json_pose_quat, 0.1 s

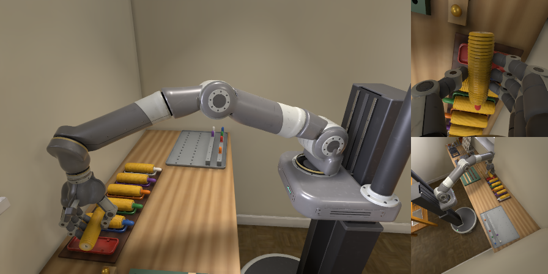R 779 187 110, 0 -1 -100, 99 13 0, 39, tips 0 -32 175, 30 30 178, 0 30 177, -30 30 178. Base. Camera 413 692 660, 4 -90 -43, -100 -4 1
{"arm": {"position": [0.779, 0.187, 0.110], "rotation": [0.001, 0.661, 0.750, -0.003], "gripper": 0.039, "thumb": [0.000, -0.032, 0.175], "index": [0.030, 0.030, 0.178], "middle": [0.000, 0.030, 0.177], "ring": [-0.030, 0.030, 0.178]}, "base": [0.000, 0.000, 0.000]}

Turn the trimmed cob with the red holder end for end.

{"arm": {"position": [0.779, 0.188, 0.110], "rotation": [0.000, 0.510, 0.860, 0.000], "gripper": 0.024, "thumb": [0.000, -0.023, 0.173], "index": [0.030, 0.025, 0.177], "middle": [0.000, 0.026, 0.177], "ring": [-0.030, 0.026, 0.177]}}
